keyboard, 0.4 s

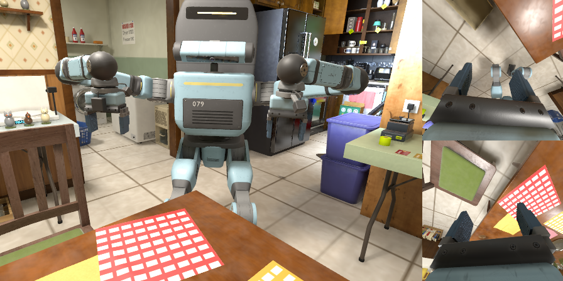R -293 197 731, 0 100 0, 99 0 -12, 86. L 210 192 696, 0 100 0, -98 0 21, 74. Camera 1192, 1 30 95, 100 -2 0

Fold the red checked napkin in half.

R> d12 s20 e5 x6 L> a91 f45 s24 e15 x16
